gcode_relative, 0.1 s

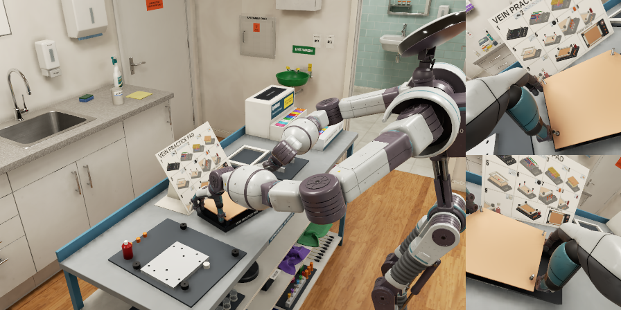R 644 238 59, 5 17 -98, 94 -35 -1, 69, tips 18 13 153, 28 103 154, 6 103 155. L 725 474 59, -2 -10 -100, -99 14 0, 99, tips 16 0 153, 32 -119 154, 9 -118 154. Base. Camera -118 1633 1023, 48 -76 -44, -85 -52 -3

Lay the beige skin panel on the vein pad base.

T1 G91 G1 X-0.3 Y-3.8 Z0.2 A0.0 B0.0 C0.0 S74.0
T1 M100 (thumb) -0.2 -1.4 0.2
T1 M100 (index) -0.5 1.0 0.0
T1 M100 (middle) 0.0 1.2 0.0
T2 G91 G1 X0.7 Y3.5 Z-0.8 A0.0 B0.0 C0.0 S104.0
T2 M100 (middle) 0.0 -1.4 0.0
